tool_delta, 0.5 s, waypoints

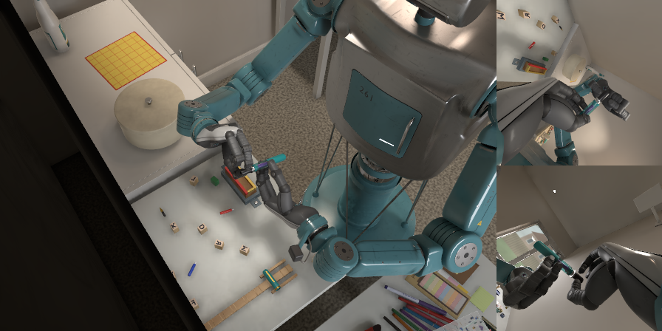R -16 710 439, 41 28 -87, 30 -94 -16, 7, tips 18 31 106, 18 63 108, 7 43 74. L 30 727 471, -27 -65 71, 55 -71 -44, 8, tips 17 -36 124, 25 -59 126, 7 -59 125. Base. Camera 1020, -1 84 55, 100 2 0

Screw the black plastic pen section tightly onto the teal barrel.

R500504499440504504501t500500500i500500500m500500500 L499496501439502501492t503472487i497515494m498513493
